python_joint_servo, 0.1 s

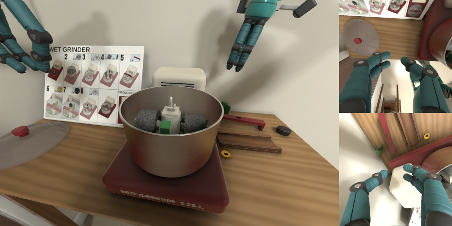R joints 93 66 -70 98 -89 81 87, 533 -207 228, 16 8 -98, -82 57 -9, 33, tips 0 -26 145, 12 25 146, -12 25 146. L joints 89 75 -63 112 -82 93 -44, 438 243 243, 1 0 -100, -21 -98 0, 22, tips 0 20 146, 12 -19 147, -12 -19 146. Torso joints 466. Base. Head -2 32. Camera 197 -4 276, 85 -4 -53, -4 -100 0
right.servo_j([1.623, 1.149, -1.218, 1.706, -1.545, 1.421, 1.519])
right.gripper.move(0.033)
right.move_thumb(0.000, -0.026, 0.145)
right.move_index(0.012, 0.025, 0.146)
right.move_middle(-0.012, 0.025, 0.146)
left.servo_j([1.559, 1.303, -1.106, 1.955, -1.429, 1.620, -0.766])
left.gripper.move(0.022)
left.move_thumb(0.000, 0.020, 0.146)
left.move_index(0.012, -0.019, 0.147)
left.move_middle(-0.012, -0.019, 0.146)
torso.move(0.466)
base.move(0.000, 0.000, 0.000)
head.move(-0.042, 0.559)

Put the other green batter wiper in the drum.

right.servo_j([1.575, 1.167, -1.208, 1.625, -1.563, 1.354, 1.696])
right.move_index(0.012, 0.024, 0.146)
left.move_thumb(0.000, 0.021, 0.145)
left.move_middle(-0.012, -0.019, 0.147)
